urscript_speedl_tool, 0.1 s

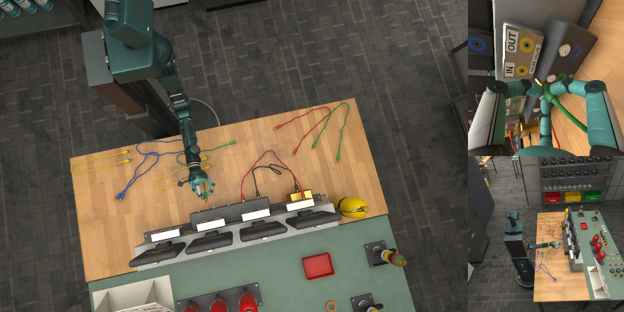R -143 1344 -18, 32 41 -85, 9 88 46, 15, tips 0 -13 134, 14 8 136, -15 9 136. Base. Camera 1482, 0 99 14, 100 0 0

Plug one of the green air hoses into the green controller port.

speedl(in_tool([-0.021, 0.205, 0.170, -0.24, 0.35, -0.42]), a=5)
rq_move(255)
set_thumb([0.000, 0.000, 0.000])
set_index([0.000, 0.000, 0.000])
set_middle([0.000, 0.000, 0.000])
set_base([0.000, 0.000, 0.00])
